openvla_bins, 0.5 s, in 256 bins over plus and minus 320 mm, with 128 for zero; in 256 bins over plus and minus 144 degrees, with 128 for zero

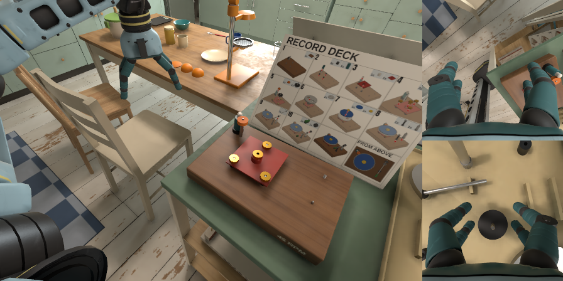R 590 246 368, -38 84 39, -65 -54 53, 68, tips 19 -42 131, 19 42 131, -19 42 131, -19 -42 131. L -151 -137 519, -1 70 72, 95 -22 23, 112, tips 19 66 131, 19 -66 131, -19 -66 131, -19 66 131. Base. Camera 491, 0 -70 -72

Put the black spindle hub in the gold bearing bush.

128 128 128 128 128 128 131 128 130 128 128 126 128 128 126 128 128 130 128 128 128 128 128 128 128 255 128 128 128 128 128 128 128 128 128 128 128 128 128 128 128
